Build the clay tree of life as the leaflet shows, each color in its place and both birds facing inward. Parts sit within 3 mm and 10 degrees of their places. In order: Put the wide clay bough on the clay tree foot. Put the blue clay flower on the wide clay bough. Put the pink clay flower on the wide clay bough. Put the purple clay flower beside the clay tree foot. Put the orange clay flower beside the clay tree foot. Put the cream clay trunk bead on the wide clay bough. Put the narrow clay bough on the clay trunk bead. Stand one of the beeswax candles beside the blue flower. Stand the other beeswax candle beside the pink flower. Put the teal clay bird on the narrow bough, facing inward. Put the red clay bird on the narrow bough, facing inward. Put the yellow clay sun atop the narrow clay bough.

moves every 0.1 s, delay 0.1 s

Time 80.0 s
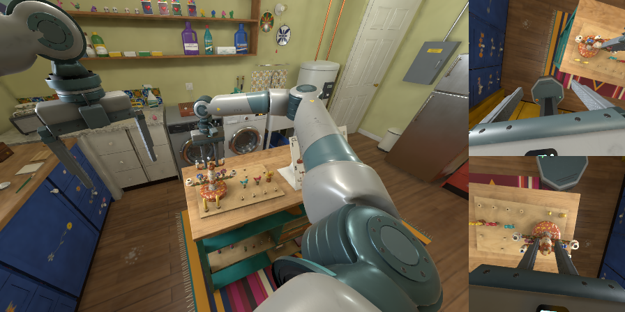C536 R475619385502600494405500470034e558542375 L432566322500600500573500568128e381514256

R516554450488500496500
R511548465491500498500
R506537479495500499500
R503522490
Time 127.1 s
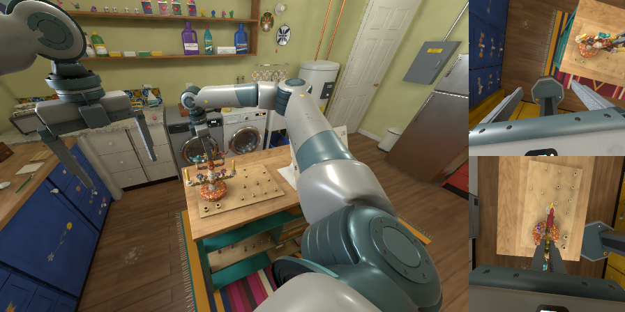C536 R472609395513599504530500405011e546537375 L432565322500600500573500568128e381513256

hold
hold
R500500498500501500515
hold
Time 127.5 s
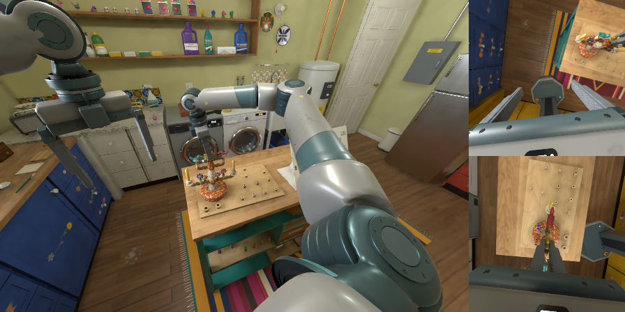C536 R472610395513599504530500405013e546537375 L432565322500600500573500568128e381513256

hold
hold
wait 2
R500492499
R500484499
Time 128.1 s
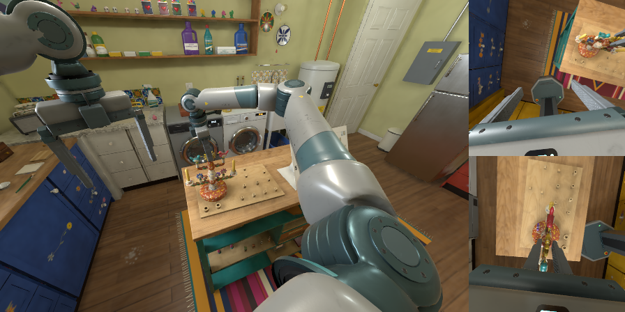C536 R472610395514599504530500404026e546537375 L432566322500600500573500568128e381513256

R500472499
R502463499e497484497
R510461504e504483496
R521464512
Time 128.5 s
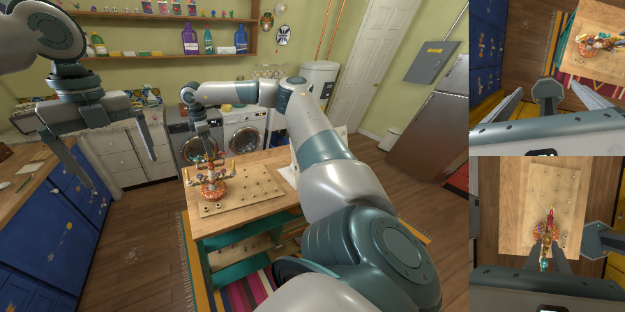C536 R472601395513599504530500404026e547532374 L432566322500600500573500568128e381513255

R537471523
R550477533
R556482538
R556485537
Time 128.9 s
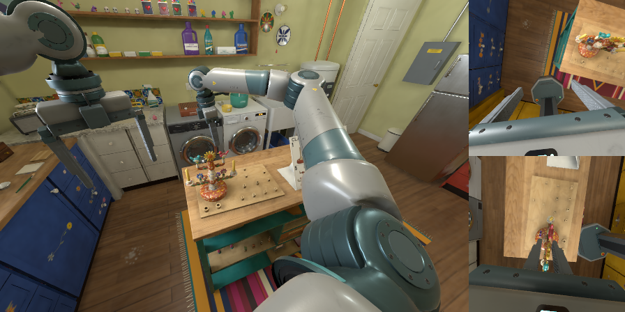C536 R485592404513599504530500404026e558531373 L432566322500600500573500568128e381513256

R546488529e523501496
R533490521
R519494511
hold
